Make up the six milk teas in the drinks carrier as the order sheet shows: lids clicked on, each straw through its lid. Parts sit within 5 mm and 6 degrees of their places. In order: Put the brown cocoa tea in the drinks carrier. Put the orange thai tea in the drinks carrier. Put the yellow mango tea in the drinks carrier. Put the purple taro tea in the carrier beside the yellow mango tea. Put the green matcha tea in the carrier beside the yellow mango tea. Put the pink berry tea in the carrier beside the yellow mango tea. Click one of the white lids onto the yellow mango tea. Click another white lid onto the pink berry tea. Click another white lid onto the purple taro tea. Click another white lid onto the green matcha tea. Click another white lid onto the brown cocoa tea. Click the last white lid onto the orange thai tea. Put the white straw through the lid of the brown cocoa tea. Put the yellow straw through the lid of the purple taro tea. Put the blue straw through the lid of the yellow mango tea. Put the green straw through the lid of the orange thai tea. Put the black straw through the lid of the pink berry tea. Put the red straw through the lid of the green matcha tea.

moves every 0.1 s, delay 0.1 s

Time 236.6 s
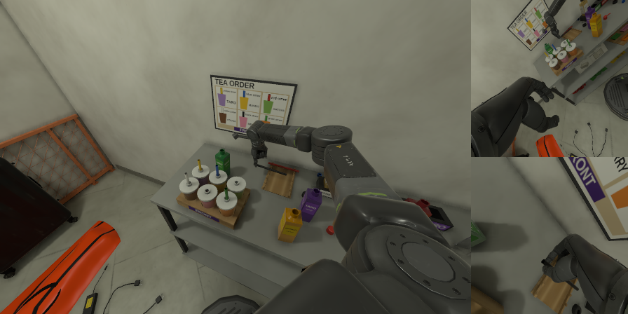C539 R528641405504593464525533591000t515536624i516556626m507544567r490540560l479541554e567563340 L388569267500600500450500413037t515480624i524427625m507427625r490460566l478461560e372561182 E470540

R476459476501494518500
R476461476500493519500m500501499r499501499l500501499
R476462476500494519500
R476463477500494519500
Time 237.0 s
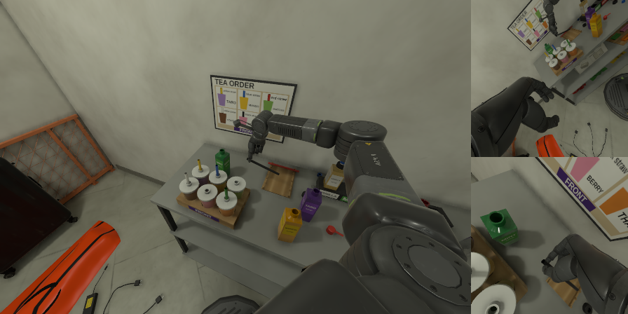C539 R516622395481592465507536593000t515536624i516556626m507544565r490542558l479541552e581557336 L388569267500600500450500413037t515480624i524427625m507427625r490460566l478461560e372561182 E470540

R476465477500494519500
R476465477501494519500
R476466476501494519500e518495489
R476466476501493519500
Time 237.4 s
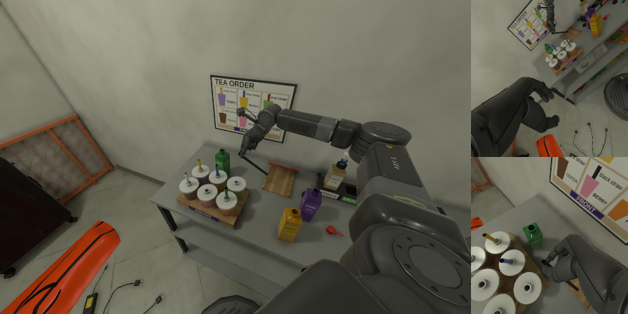C539 R506608386461585464490535593000t515536624i516556626m507545565r490542558l478541552e589556332 L388569267500600500450500413037t515480624i524427625m507427625r490460566l478461560e372561182 E470540

R476467477500493519500
R476469477500494519500
R476472477501494519500
R476474478501494519500
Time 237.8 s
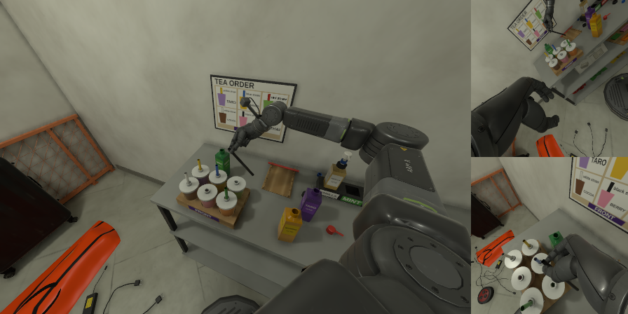C539 R495594376443572461473529592000t515536624i516556626m507545565r490542558l478541552e594555328 L388569267500600500450500413037t515480624i524427625m507427625r490460566l478461560e372561182 E470540

R476477478501494519500
R476479478501494519500
R477482478501494519500
R476484478501493519500
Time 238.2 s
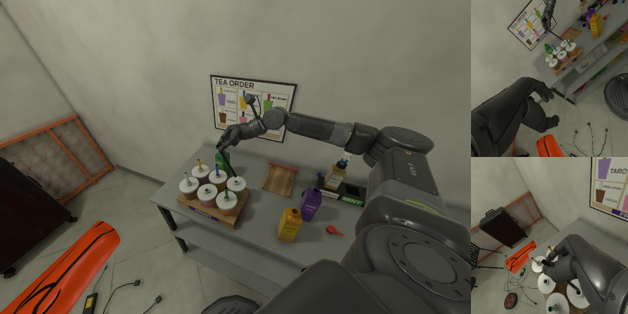C539 R484584367430556456459518589000t515536624i516556626m507545565r490542558l478541552e597557326 L388569267500600500450500413037t515480624i524427625m507427625r490460566l478461560e372561182 E470540

R476488478501493519500
R477495479500494518500
R480504481500495516500
R485513487500496512500
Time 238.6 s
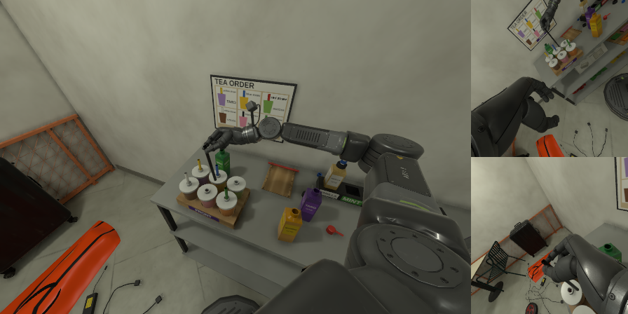C539 R475580358422538450448505585000t515536624i516556626m507545565r490542558l478541552e596562327 L388569267500600500450500413037t515480624i524427625m507427625r490460566l478461560e372561182 E470540

R492520493
R498519498500500503500
hold
R501502500
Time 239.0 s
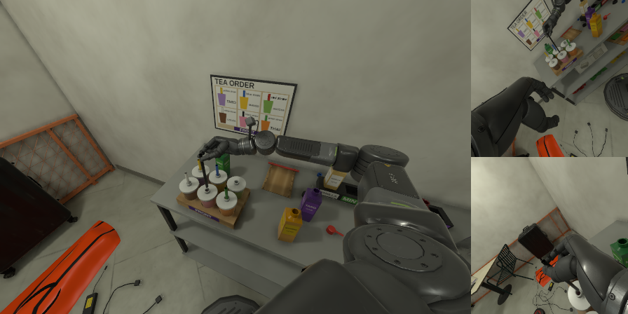C539 R471586355420531448445500584000t515536624i516556626m507545565r490542558l478541552e594570327 L388569267500600500450500413037t515480624i524427625m507427625r490460566l478461560e372561182 E470540

R500499499
Rt502507498i501492497
R500500499
R500501497
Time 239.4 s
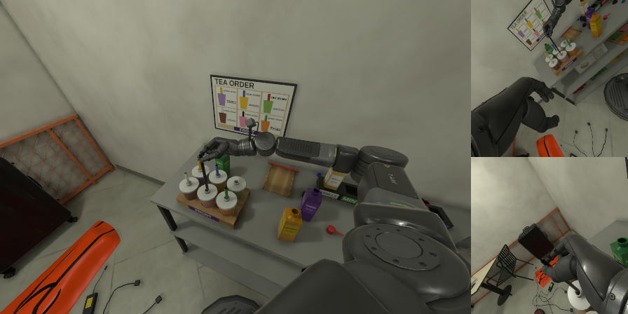C539 R471587355420531448446500584000t515536624i516556626m507545565r490542558l478541552e594570326 L388569267500600501450500413037t515480624i524427625m507427625r490460566l478461560e372561182 E470540

R499503494e500497500
R499505495
R500505498
R501507499
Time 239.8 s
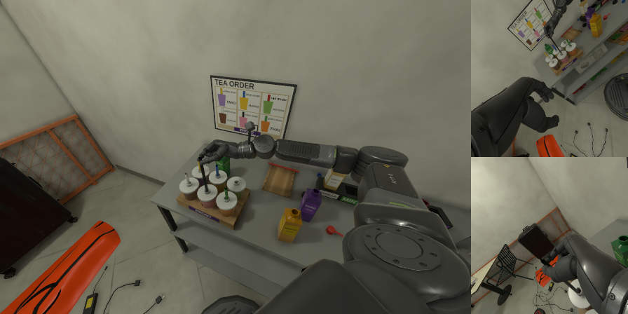C539 R471589354420531448446500584000t516536624i516555626m507545565r490542558l478541552e594570326 L388569267500600501450501413037t515480624i524427625m507427625r490460566l478461560e372561182 E470540

R501505500
R500503500
hold
hold
hold
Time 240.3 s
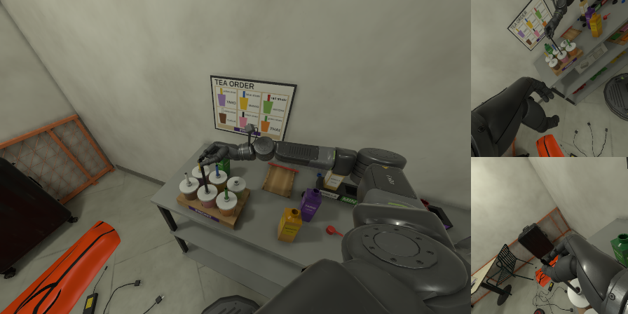C539 R471591354420530448446500584000t517536624i516555626m507545565r490542558l478541552e594572326 L388569267500600501450500413037t515480624i524427625m507427625r490460566l478461560e372561182 E470540

R500498500
R501495500
R501493500
R501492500
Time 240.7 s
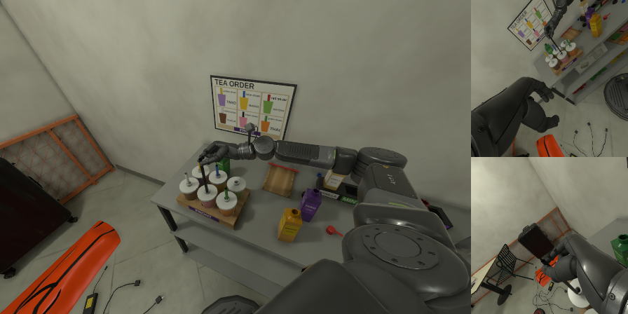C539 R471590354420531448446500584000t516536624i516555626m507545565r490542558l478541552e594571326 L388569267500600500450500413037t515480624i524427625m507427625r490460566l478461560e372561182 E470540

R500494499
hold
hold
hold
R499501505t499507498i501493498
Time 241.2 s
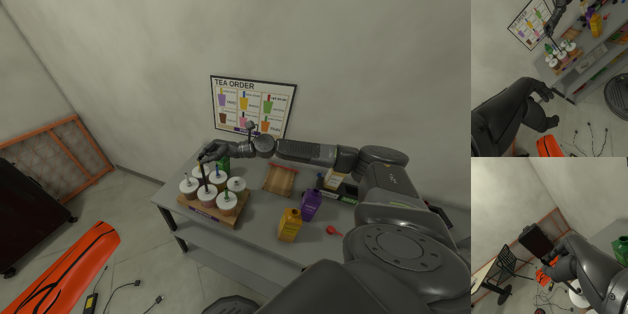C539 R471588353420531448446500584000t516536624i516555626m507545565r490542558l478541552e594570326 L388569267500600501450500413037t515480624i524427625m507427625r490460566l478461560e372561182 E470540

R497502510
R498504508
R499505503
R501506500
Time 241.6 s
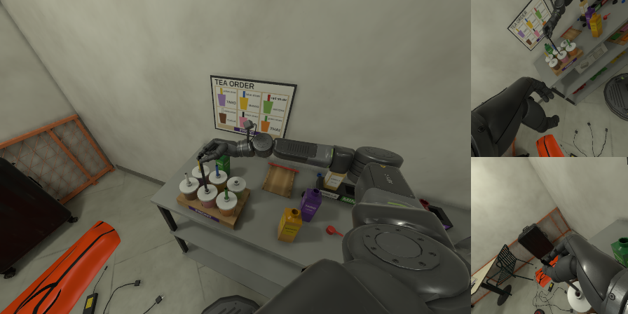C539 R470589356420531448446500584000t515536624i516556626m507545565r490542558l478541552e592571327 L388569267500600501450500413037t515480624i524427625m507427625r490460566l478461560e372561182 E470540

R501505500
hold
hold
R500502499
hold
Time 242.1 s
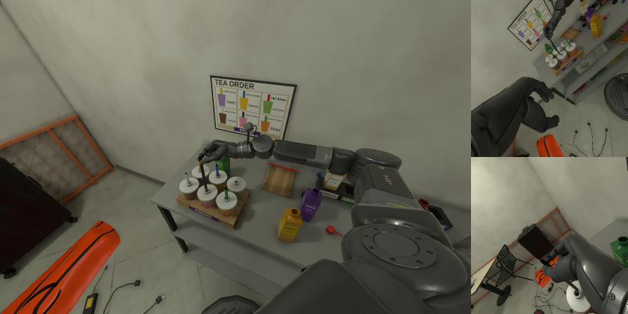C539 R470591356420530448446500584000t516536624i516555626m507545565r490542558l478541552e592573327 L388569267500600501450501413037t515480624i524427625m507427625r490460566l478461560e372561182 E470540

hold
R500499500
R501495500
R501493500
R500492500
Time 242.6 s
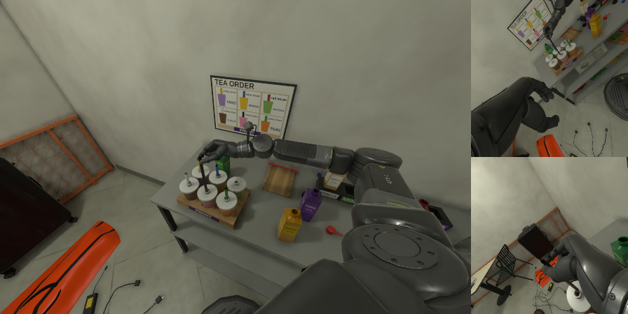C539 R470590356420531448446500584000t515536624i516555626m507545565r490542558l478541552e592572327 L388569267500600500450500413037t515480624i524427625m507427625r490460566l478461560e372561182 E470540

R500494500
hold
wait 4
R501500499
hold
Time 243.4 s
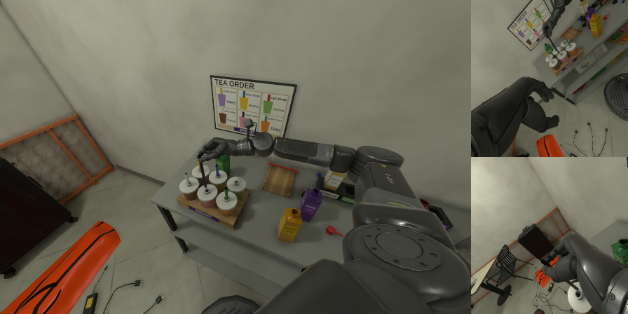C539 R470588356420531448446500584000t515536624i516555626m507545565r490542558l478541552e592571327 L388569267500600500450500413037t515480624i524427625m507427625r490460566l478461560e372561182 E470540

R501500500
hold
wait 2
R502500495
R504501490
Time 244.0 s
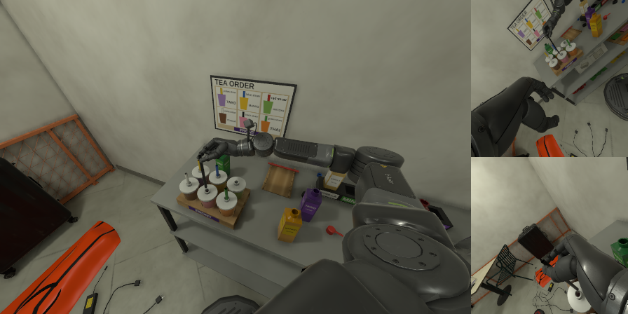C539 R470588356420531448446500584000t515536624i516555626m507545565r490542558l478541552e593571327 L388569267500600500450500413037t515480624i524427625m507427625r490460566l478461560e372561182 E470540

R504503491
R502504497
R501505500
R500506501
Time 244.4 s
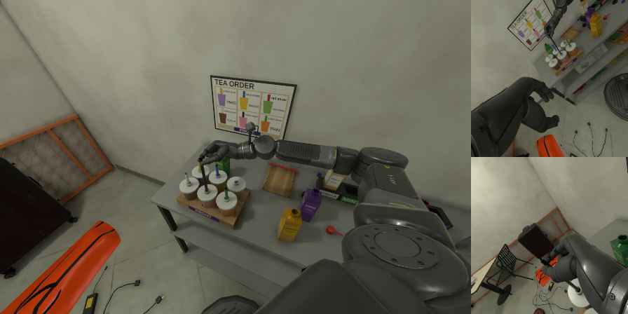C539 R471590354420531448446500584000t515536624i516555626m507545565r490542558l478541552e594571326 L388569267500600501450501413037t515480624i524427625m507427625r490460566l478461560e372561182 E470540

hold
hold
hold
R501508500
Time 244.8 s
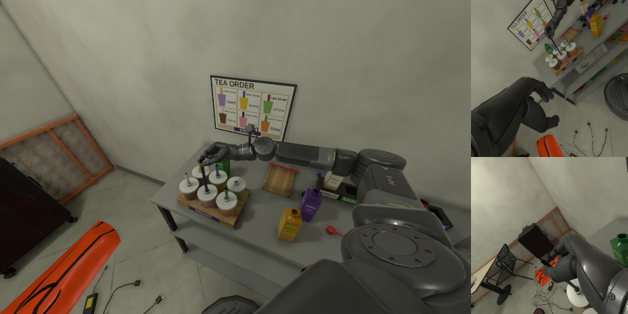C539 R471591354420531448446500584000t515536624i516555626m507545565r490542558l478541552e594572326 L388569267500600500450500413037t515480624i524427625m507427625r490460566l478461560e372561182 E470540

R501517501
R501525502498500500500
R500528503497500500500e495514499
R500531503e494517498
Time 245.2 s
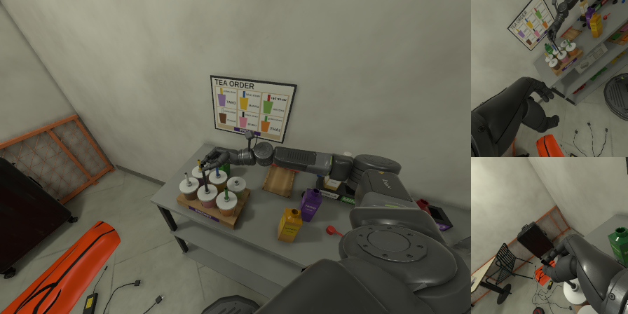C539 R472599354420530448446501584000t515536624i516555626m507545565r490542558l478541552e593576325 L388569267500600501450501413037t515480624i524427625m507427625r490460566l478461560e372561182 E470540

R500533502499500500500
R501534501499500500500
R500532501
R500525500
